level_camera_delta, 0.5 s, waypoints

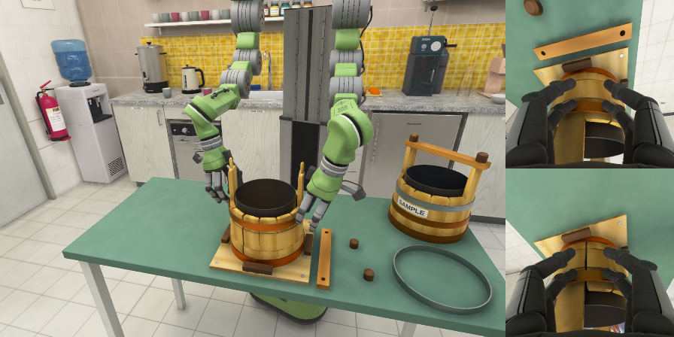R -87 433 739, 25 96 -14, 50 -1 86, 40, tips 19 -28 146, 18 28 147, -18 28 146, -18 -29 146. L 133 432 608, -25 96 14, -50 0 -87, 40, tips 18 28 147, 18 -28 147, -18 -29 147, -18 28 147. Base. Camera 1370, -2 43 90, 100 4 0

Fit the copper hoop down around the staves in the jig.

R505503498496500502499t500501500i500500500m500493498r500505500 L497504505497500504501t500500500i500500500m500506499r500492498 B500500500
